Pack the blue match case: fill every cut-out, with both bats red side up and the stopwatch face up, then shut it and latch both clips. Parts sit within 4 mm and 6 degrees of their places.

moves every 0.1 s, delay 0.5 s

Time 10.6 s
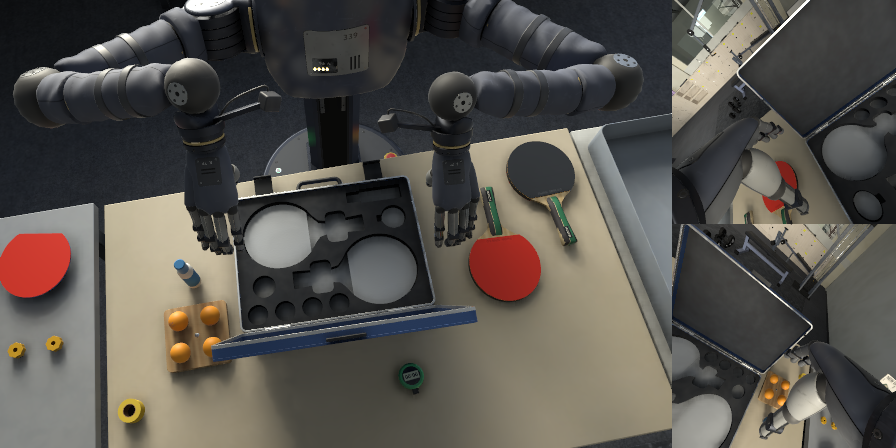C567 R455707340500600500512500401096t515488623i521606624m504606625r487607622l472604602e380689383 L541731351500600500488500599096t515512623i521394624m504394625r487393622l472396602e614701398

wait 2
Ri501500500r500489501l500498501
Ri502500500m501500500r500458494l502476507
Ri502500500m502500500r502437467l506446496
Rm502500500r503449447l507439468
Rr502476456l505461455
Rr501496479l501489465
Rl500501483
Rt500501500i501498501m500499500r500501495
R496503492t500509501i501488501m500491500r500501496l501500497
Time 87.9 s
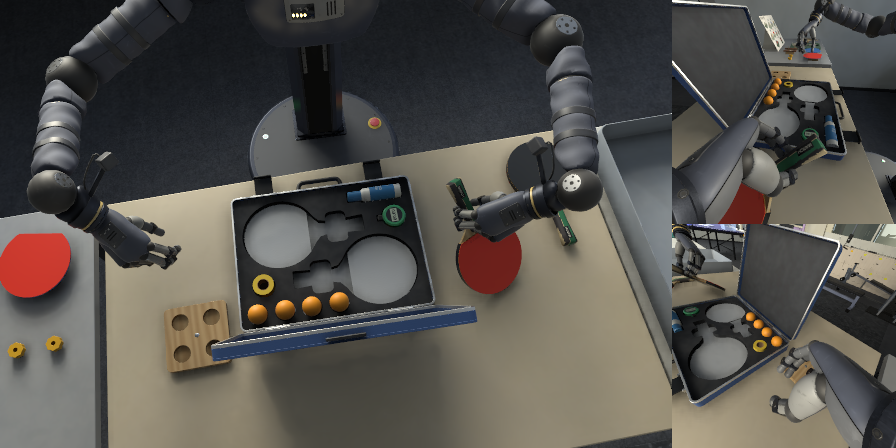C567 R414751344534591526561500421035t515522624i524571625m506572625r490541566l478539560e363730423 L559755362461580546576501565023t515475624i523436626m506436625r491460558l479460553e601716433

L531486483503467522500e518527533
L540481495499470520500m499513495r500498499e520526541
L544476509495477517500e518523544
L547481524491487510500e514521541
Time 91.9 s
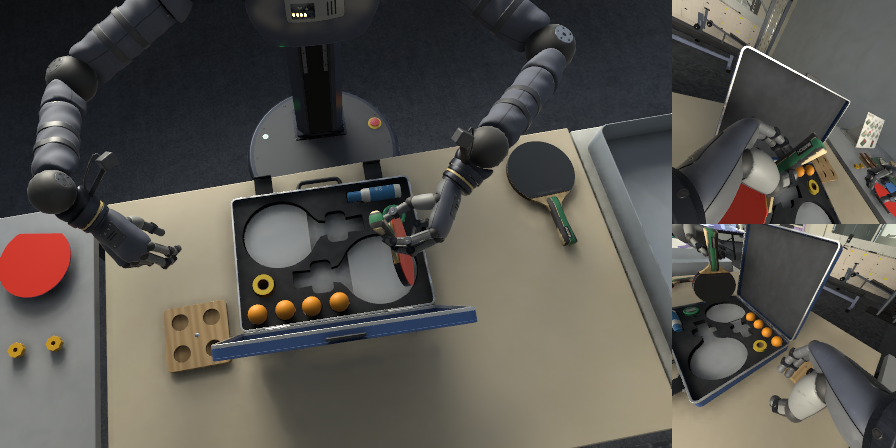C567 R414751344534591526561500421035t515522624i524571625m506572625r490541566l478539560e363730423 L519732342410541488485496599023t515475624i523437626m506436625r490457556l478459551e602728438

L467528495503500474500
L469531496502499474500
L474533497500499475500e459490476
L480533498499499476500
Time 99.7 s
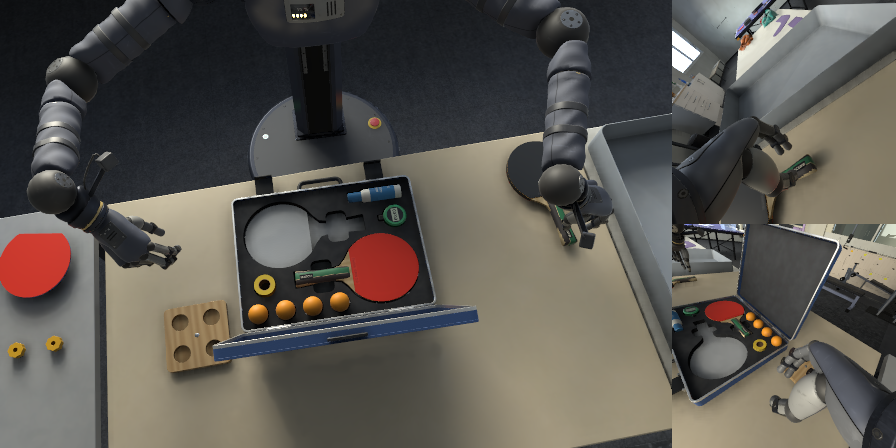C567 R414751344534591526561500421035t515522624i524571625m506572625r490541566l478539560e363731423 L620771362500600500402500478030t515476624i524431626m507431626r490460566l479461559e604715436

L500508500
L500503500
hold
hold
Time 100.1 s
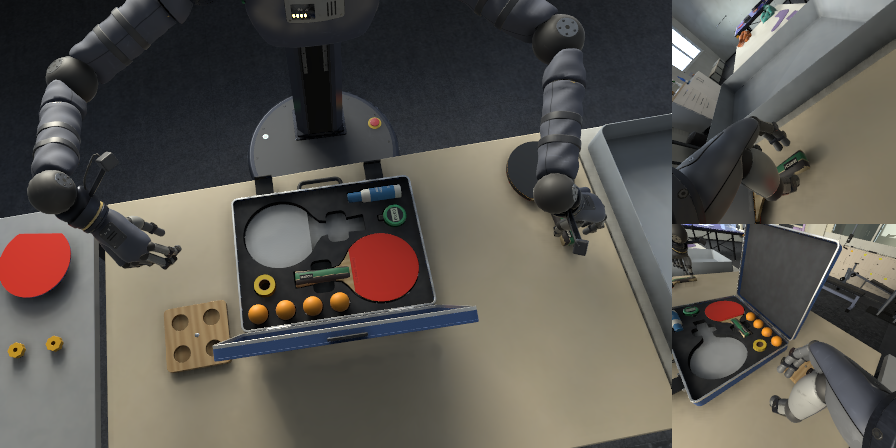C567 R414751344534591526561500421035t515522624i524571625m506572625r490541566l478539560e363731423 L620780362500600500403500478045t515483624i524423625m507423625r490460566l479461559e603719436

hold
hold
Rt500494500i500506500m500505500 Lt500494500i500504500m500505500
hold
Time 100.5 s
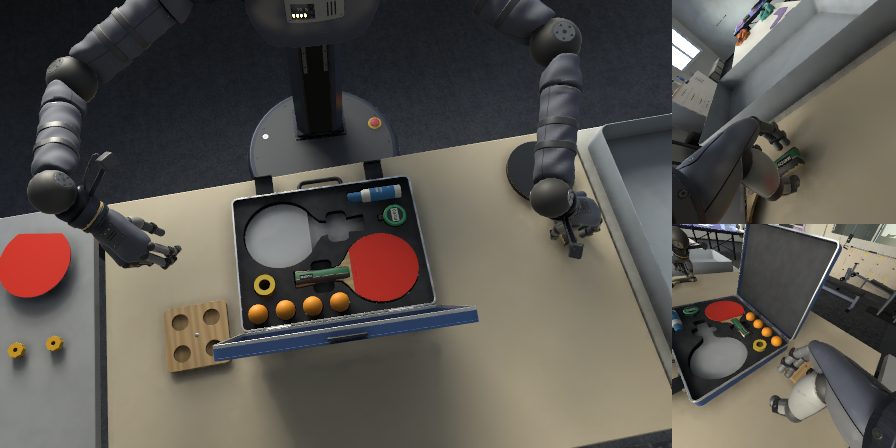C567 R414751344534591526561500421035t515522624i524571625m506572625r490541566l478539560e363731423 L620784362500600500403500478045t515483624i524423625m507423625r490460566l479461559e602721435

Li500504500m500505500
Rm500502500 Lt500496500i500504500m500505500
Lt500496500i500504501m500505500
Lm500505500
Lt500496500i500504500m500505500
Lt500501500i500506500m499500500
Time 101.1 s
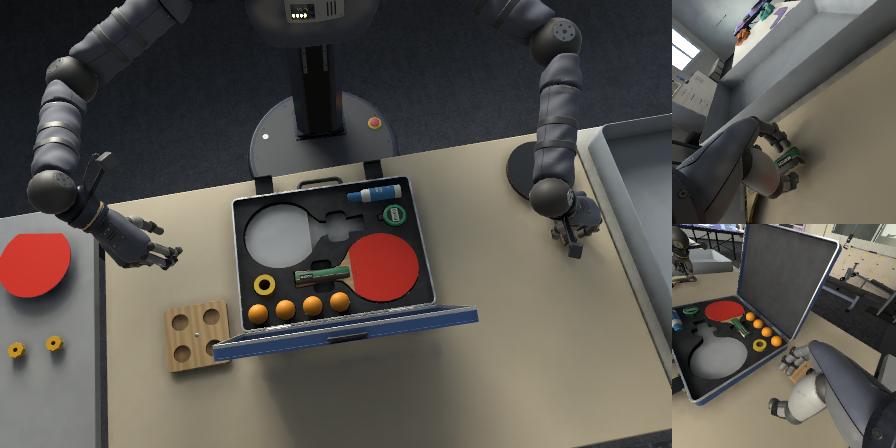C567 R414751344534591526561500421044t515517624i524576625m506576625r490541566l478539560e363731423 L620784362500600500403500478037t515479624i524427625m507427625r490460566l479461559e602721436

Li500504500
Lt501487497i499506498m499506497r500499499l500500499
Lt503474493i498510497m500512496r500500497l500500497
Lt504466488i498514495m500515494l501500497
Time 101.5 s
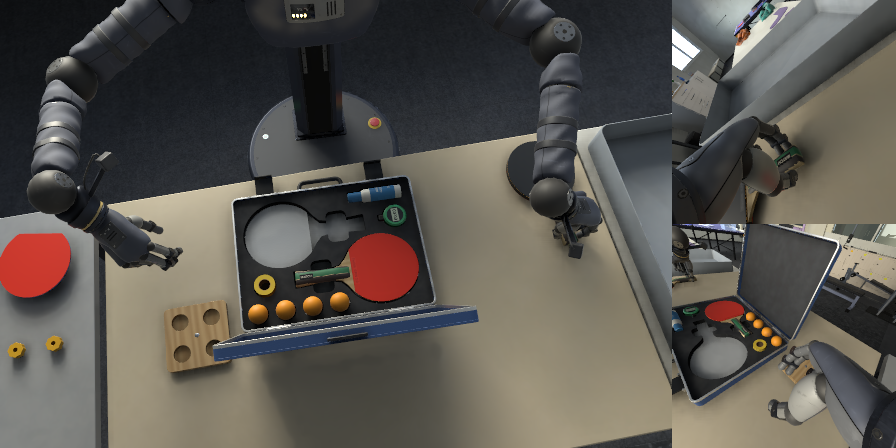C567 R414751344534591526561500421046t515516624i524577625m506577625r490541566l478539560e363731423 L620784362500600500403500478030t515476624i524430626m507432626r490460566l479461559e602721436

L500492502497500499500i498515495r500500497
L499478504490500498500i498516495m499515494r500500497l501499498
L494463505482503496500l501499498e523485531
L488452503476506495500m499516494r500500497l500500498e525481538
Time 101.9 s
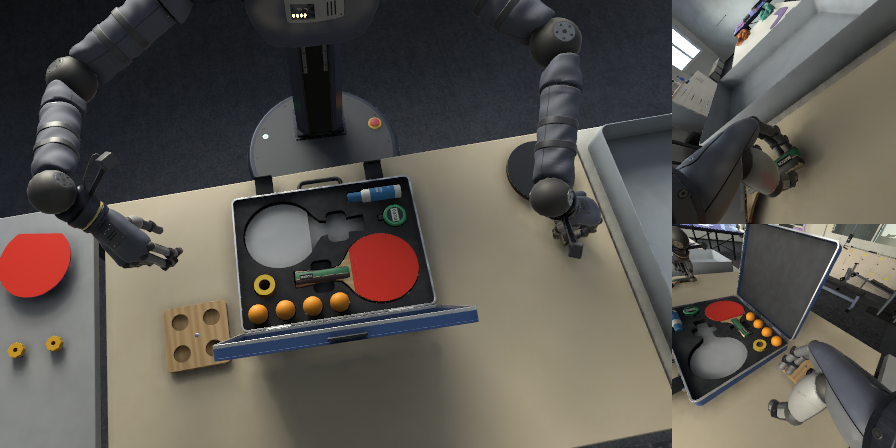C567 R414751344534591526561500421046t515516624i524577625m506577625r490541566l478539560e363731423 L620784362500600500403500478028t515476624i524433626m506433625r490460565l479461559e602721436

L481447504473509496500r500500497l500500498
L477446506471512497500
L477448512470514498500r500499498l500499498
L477452520468515499500
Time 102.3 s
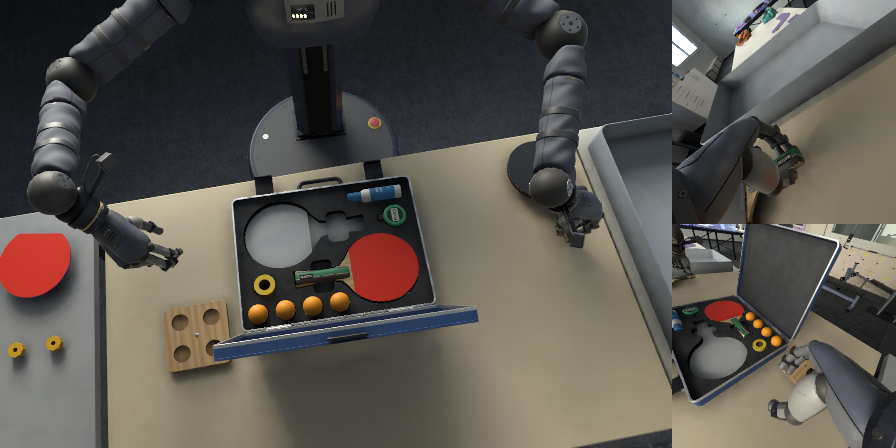C567 R414751344534590526561500421046t515516624i524577625m506577625r490541566l478539560e363731423 L620778362502599490402500478026t515474624i524433625m506433625r490460562l479460556e605719439

L480456528467516501500
L483461536466517503500r499499498l500499499
L490467543467517505500
L498473549469516507500
